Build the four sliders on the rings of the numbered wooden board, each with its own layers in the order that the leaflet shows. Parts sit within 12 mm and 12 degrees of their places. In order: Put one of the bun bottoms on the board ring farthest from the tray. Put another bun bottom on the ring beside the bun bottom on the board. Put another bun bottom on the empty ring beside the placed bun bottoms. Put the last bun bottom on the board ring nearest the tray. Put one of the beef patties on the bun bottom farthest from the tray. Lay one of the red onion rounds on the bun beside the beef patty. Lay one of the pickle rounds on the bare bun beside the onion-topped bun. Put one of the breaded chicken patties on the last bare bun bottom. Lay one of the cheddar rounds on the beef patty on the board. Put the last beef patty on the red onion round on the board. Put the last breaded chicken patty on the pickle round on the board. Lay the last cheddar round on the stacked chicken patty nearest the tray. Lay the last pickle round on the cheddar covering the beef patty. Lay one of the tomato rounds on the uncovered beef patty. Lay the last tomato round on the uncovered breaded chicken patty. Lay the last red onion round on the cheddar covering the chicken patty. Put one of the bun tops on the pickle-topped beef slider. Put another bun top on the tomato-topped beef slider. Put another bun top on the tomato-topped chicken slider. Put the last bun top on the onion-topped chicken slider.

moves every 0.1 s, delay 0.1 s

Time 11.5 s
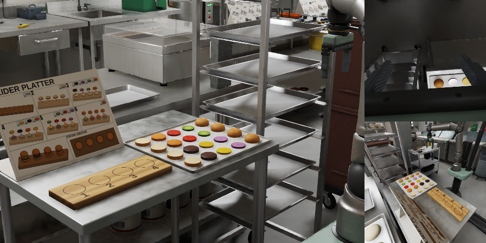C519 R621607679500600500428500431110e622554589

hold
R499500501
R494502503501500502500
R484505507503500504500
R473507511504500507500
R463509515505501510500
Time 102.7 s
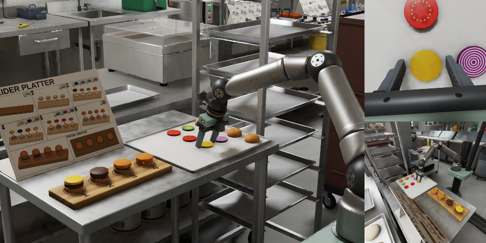C519 R519679711476594525572500569053e604594650

hold
R500498500
R500486500
R500476500
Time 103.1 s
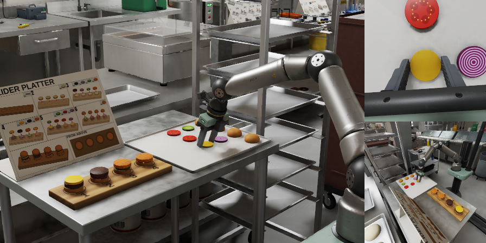C519 R519678711476594525572500570051e604594650

R501482500
hold
hold
R500500500
R499499499
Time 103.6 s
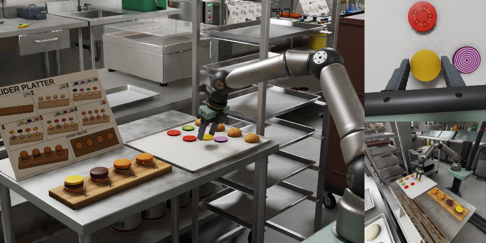C519 R519672711476594525572500570051e605591648

R493495494
R486491486
R476491477
R468494470
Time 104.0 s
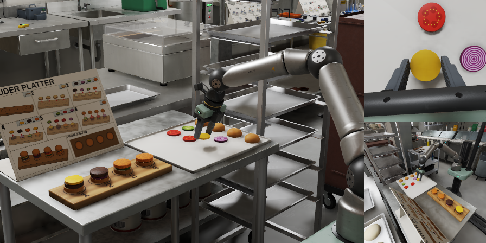C519 R515670707476594525572500570051e603590647

R464495465
R463495463
R461495462
R461495463
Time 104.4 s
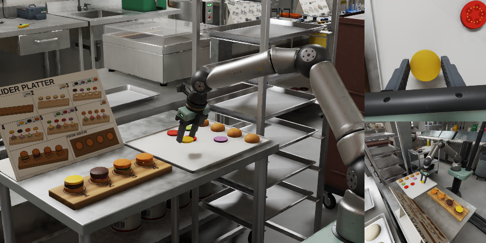C519 R499667692476594525572500570051e594588642

R462494463
R462494463
R461495462499499500500
R461496463
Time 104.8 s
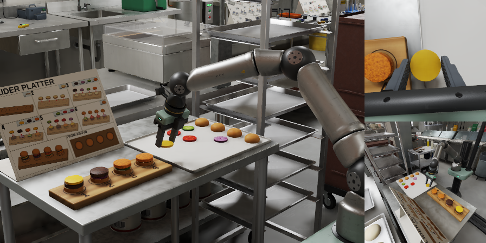C519 R482665675476594525572500570051e581588636

R466500468
R473505474
R484508484
R493510493
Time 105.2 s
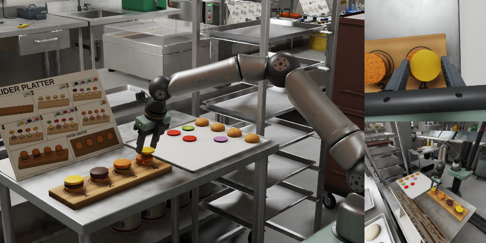C519 R468666662476594524571500570051e570591631

R498506498
hold
hold
hold
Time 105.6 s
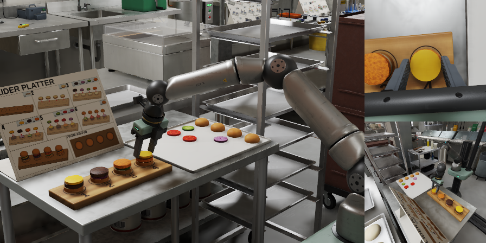C519 R467668661476594524571500570051e568593631

R500500500500500500516
hold
hold
hold
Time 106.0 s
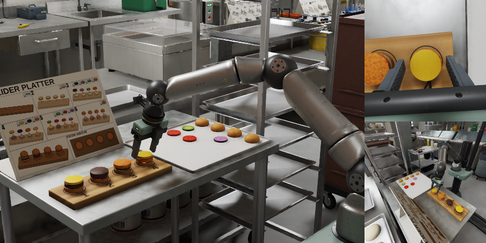C519 R467668661476594524571500570067e568592631

R500499501
R501491503
R502482508
R504482521501500501500
R506488535502500502500
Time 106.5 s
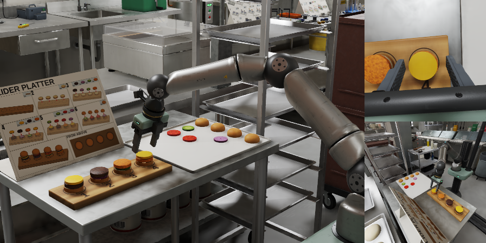C519 R468662664476594524571500570067e569592631

R508496545503500502500
R510502548503500503500
R512505549503500503500
R513505549504500504500
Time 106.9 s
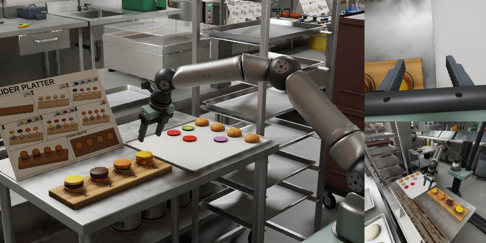C519 R472662683473592528571500570067e572595636

R513504548504500504500
R515504548504501504500
R517504547504501504500
R518504547505500504500
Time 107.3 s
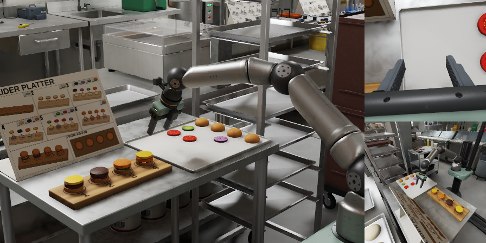C519 R478663705467588533572500570067e576600643

R518505547505500504500
R519505545504500504500
R521505545504500504500
R522504545504501504500
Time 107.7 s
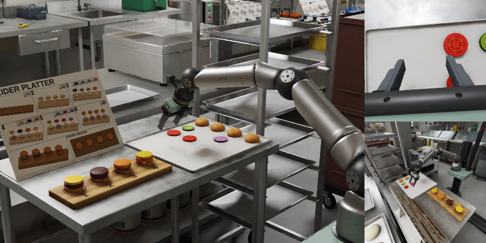C519 R486665725462584539572500570067e582606650

R522504545504501504500
R523505544504500504500
R523505541503500503500
R522505536503500502500
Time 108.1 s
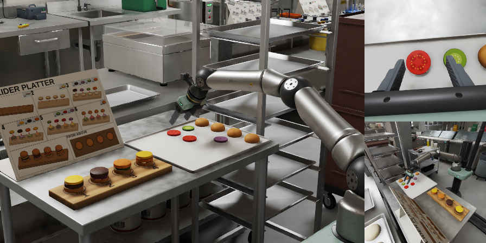C519 R497668745458580543572500569067e586615656

R516506527
R512506519501500501500
R505504510
R502501503
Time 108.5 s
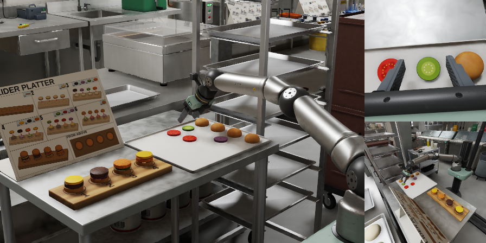C519 R503670755456578545572500570067e586624659

hold
hold
R500511501
R499521501
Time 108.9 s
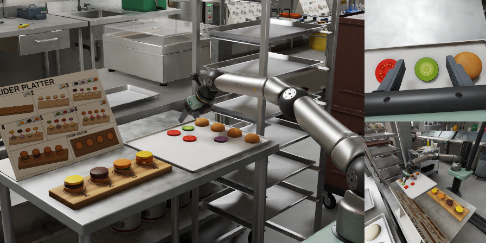C519 R503670756456578545572500570067e586624659

R499521500
R500513499
R500506500
hold
